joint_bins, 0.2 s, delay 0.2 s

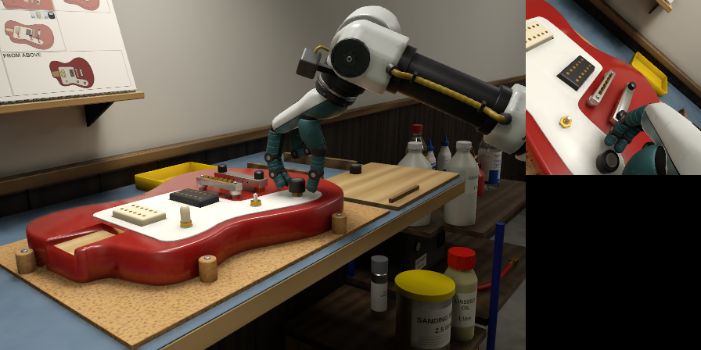R joints 21 -5 94 -19 -80 22, 541 -243 76, 1 0 -100, 91 -41 0, 35, tips 15 21 124, 23 72 125, 6 72 125, -10 40 61, -21 39 55. Torso joints 441. Base. Camera 377 440 258, 29 -93 -24, -96 -29 -4

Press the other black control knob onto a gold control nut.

132 128 131 128 120 126 90 128 128 128 128 128 128 128 128 128 128 128 129 128 128 129 128 128 128 128
